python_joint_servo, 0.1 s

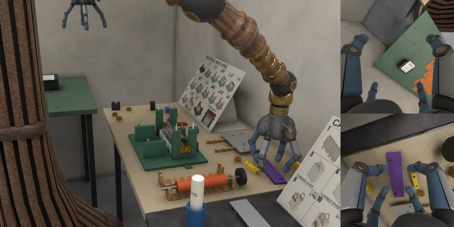R joints 48 74 -124 64 89 -53 -100, 715 -455 41, 0 0 -100, -50 86 0, 82, tips 0 -51 179, 51 0 179, 0 51 179, -51 0 179. L joints 14 93 100 130 -86 -80 -54, 204 660 383, 0 0 -100, 0 -100 0, 195, tips 0 110 179, 110 0 179, 0 -110 179, -110 0 179. Torso joints 545. Base. Camera 51 -1338 605, 30 89 -35, 95 -31 2
right.servo_j([0.841, 1.287, -2.158, 1.109, 1.555, -0.924, -1.737])
right.gripper.move(0.082)
right.move_thumb(0.000, -0.051, 0.179)
right.move_index(0.051, 0.000, 0.179)
right.move_middle(0.000, 0.051, 0.179)
right.move_ring(-0.051, 0.000, 0.179)
left.servo_j([0.245, 1.626, 1.748, 2.270, -1.498, -1.402, -0.947])
left.gripper.move(0.195)
left.move_thumb(0.000, 0.110, 0.179)
left.move_index(0.110, 0.000, 0.179)
left.move_middle(0.000, -0.110, 0.179)
left.move_ring(-0.110, 0.000, 0.179)
torso.move(0.545)
base.move(0.000, 0.000, 0.000)

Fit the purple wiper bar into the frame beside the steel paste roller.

right.servo_j([0.831, 1.281, -2.152, 1.098, 1.554, -0.928, -1.790])
right.move_thumb(0.000, -0.050, 0.179)
right.move_index(0.050, 0.000, 0.179)
right.move_middle(0.000, 0.050, 0.178)
